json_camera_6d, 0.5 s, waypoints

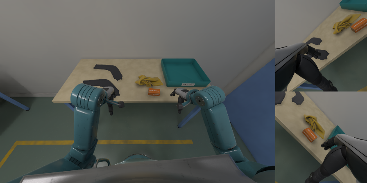R 224 65 539, 0 63 77, -9 -77 63, 96, tips 15 -12 123, 21 106 124, 4 106 125. L -132 58 481, 0 64 77, 8 77 -63, 96, tips 15 12 123, 21 -106 124, 4 -106 125. Base. Head -5 51. Camera 1414, 0 -64 -77
{"right": {"position": [0.224, 0.065, 0.539], "rotation": [-0.996, 0.066, -0.055, -0.085, -0.770, 0.632], "gripper": 0.096, "thumb": [0.015, -0.012, 0.123], "index": [0.021, 0.106, 0.124], "middle": [0.004, 0.106, 0.125]}, "left": {"position": [-0.132, 0.058, 0.481], "rotation": [0.996, -0.065, 0.055, 0.085, 0.770, -0.633], "gripper": 0.096, "thumb": [0.015, 0.012, 0.123], "index": [0.021, -0.106, 0.124], "middle": [0.004, -0.106, 0.125]}, "base": [0.000, 0.000, 0.000], "head": [-0.085, 0.883]}

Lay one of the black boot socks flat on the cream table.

{"right": {"position": [0.223, 0.064, 0.539], "rotation": [-0.996, 0.067, -0.053, -0.085, -0.769, 0.634], "gripper": 0.096, "thumb": [0.015, -0.012, 0.123], "index": [0.021, 0.106, 0.124], "middle": [0.004, 0.106, 0.125]}, "left": {"position": [-0.133, 0.058, 0.481], "rotation": [0.996, -0.065, 0.053, 0.084, 0.769, -0.633], "gripper": 0.096, "thumb": [0.015, 0.012, 0.123], "index": [0.021, -0.106, 0.124], "middle": [0.004, -0.106, 0.125]}, "base": [0.090, 0.118, -0.082], "head": [-0.085, 0.883]}
